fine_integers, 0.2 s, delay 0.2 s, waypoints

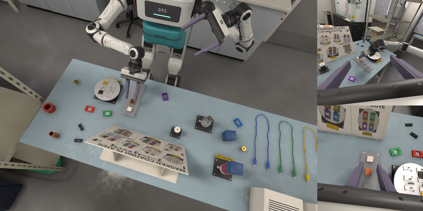R 609 -66 76, 57 -3 -82, -6 -100 0, 43. L 368 183 339, 53 -77 -35, -70 -64 33, 128. Base. Camera 982 147 910, -40 -5 -92, -23 97 4
60905,-6600,7563,29780,-892,9379,4261,36777,18325,33948,20347,-6360,11635,12800,0,0,0

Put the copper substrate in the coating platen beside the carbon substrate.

60797,-6575,4445,29719,-981,9343,4261,36778,18326,33946,20347,-6360,11635,12800,22,-1,-1
